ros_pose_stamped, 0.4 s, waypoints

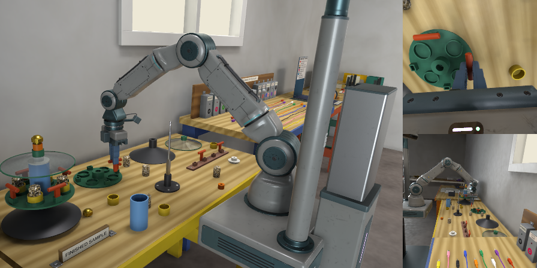R 619 134 96, 0 -1 -100, -98 22 0, 10. Base. Camera -296 884 570, 56 -78 -29, -80 -60 7
pose: {position: {x: 0.6194, y: 0.1335, z: 0.0962}, orientation: {x: 0.625, y: -0.781, z: 0.003, w: 0.002}}
gripper: {position: 0.0096}
base: {forward: 0.0000, left: 0.0000, turn_left: 0.000}

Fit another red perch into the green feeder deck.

pose: {position: {x: 0.6245, y: 0.1573, z: 0.0733}, orientation: {x: 0.625, y: -0.781, z: 0.002, w: -0.001}}
gripper: {position: 0.0000}
base: {forward: 0.0001, left: 0.0000, turn_left: 0.000}
